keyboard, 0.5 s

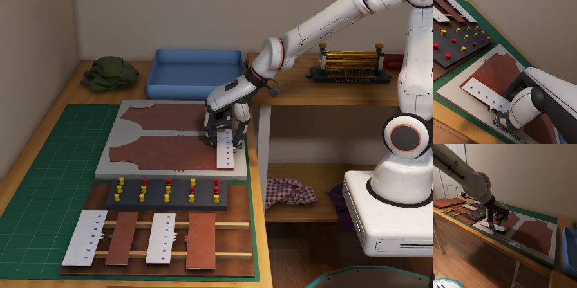R 32 741 1472, -1 100 9, -100 -1 -1, 24, tips 21 35 177, 21 96 178, 9 64 89, -14 61 80, -31 59 73. Base. Camera 785, 0 46 89, 100 -1 0

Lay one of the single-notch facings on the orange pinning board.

> f4 x14 thumb 0 -8 1 index -1 7 2
